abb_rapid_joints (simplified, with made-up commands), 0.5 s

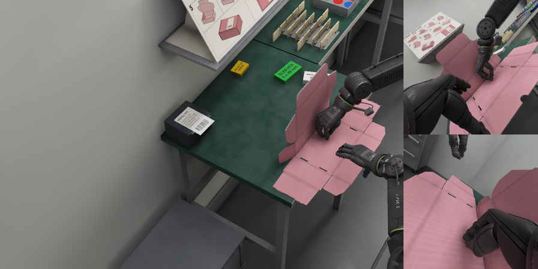R joints 44 29 -73 85 62 -38 -16, 494 -10 814, 4 9 -100, 44 89 10, 0, tips 10 35 101, 18 40 105, 2 39 104, -11 42 102, -23 43 92. L joints -2 47 -54 136 -25 -58 62, 356 99 891, 36 -11 -93, -89 27 -38, 81, tips 13 10 103, 18 -88 105, 3 -90 105, -10 -90 102, -24 -88 86. Torso joints 790. Base. Camera 70 1132 2234, 42 -50 -76, -82 -57 -8
T_ROB_R: MoveAbsJ [44.0,28.8,-73.5,85.2,62.0,-37.7,-15.9], v10, fine, tool0;
T_ROB_R: g_MoveTo 0.0;
T_ROB_R: Set_thumb [10.1,35.0,100.8];
T_ROB_R: Set_index [18.0,39.6,104.7];
T_ROB_R: Set_middle [2.4,39.1,103.7];
T_ROB_R: Set_ring [-10.6,42.1,102.2];
T_ROB_R: Set_little [-22.9,43.5,91.6];
T_ROB_L: MoveAbsJ [-2.1,46.8,-53.6,136.4,-25.3,-58.1,61.5], v10, fine, tool0;
T_ROB_L: g_MoveTo 80.6;
T_ROB_L: Set_thumb [12.6,10.1,103.4];
T_ROB_L: Set_index [17.7,-88.3,104.5];
T_ROB_L: Set_middle [3.1,-89.6,105.4];
T_ROB_L: Set_ring [-10.3,-89.8,101.9];
T_ROB_L: Set_little [-23.5,-87.7,85.8];
Set_torso [789.9];
Set_base [0.0,0.0,0.0];

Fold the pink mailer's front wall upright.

T_ROB_R: MoveAbsJ [42.5,27.2,-74.2,80.6,63.4,-35.0,-19.5], v40, fine, tool0;
T_ROB_R: Set_thumb [8.9,34.5,99.9];
T_ROB_R: Set_index [18.2,39.2,103.9];
T_ROB_R: Set_middle [0.6,43.2,106.5];
T_ROB_R: Set_little [-22.7,43.6,91.6];
T_ROB_L: MoveAbsJ [-1.9,46.7,-53.6,136.5,-25.1,-58.3,61.3], v50, fine, tool0;
T_ROB_L: Set_thumb [13.1,9.8,103.6];
T_ROB_L: Set_index [17.7,-89.4,104.5];
T_ROB_L: Set_ring [-10.3,-89.2,101.8];
T_ROB_L: Set_little [-23.2,-87.5,85.6];
Set_torso [810.3];
Set_base [-0.1,0.0,0.0];
